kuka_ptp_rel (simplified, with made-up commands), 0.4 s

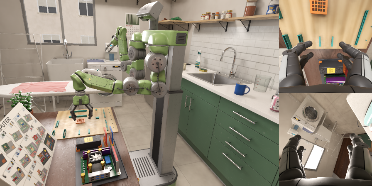R joints 72 -4 95 76 114 155 -5, 222 -631 1231, 24 -75 -62, 74 56 -39, 126, tips 18 -74 147, 18 74 147, -18 74 147, -18 -74 147. L joints -11 -10 92 23 49 -133 59, 519 111 865, -1 1 -100, -100 3 1, 71, tips 18 44 147, 18 -43 146, -18 -43 146, -18 43 146. Torso joints 640. Base. Camera 464 1116 1381, -28 -90 -34, -96 29 4

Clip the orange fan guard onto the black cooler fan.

R: PTP_REL {A1 0.04, A2 -0.06, A3 0.08, A4 0.01, A5 0.00, A6 0.05, A7 -0.05}
L: PTP_REL {A1 -9.66, A2 12.77, A3 -11.50, A4 -5.21, A5 -4.67, A6 6.94, A7 3.71}
L: GRIP(71.6)
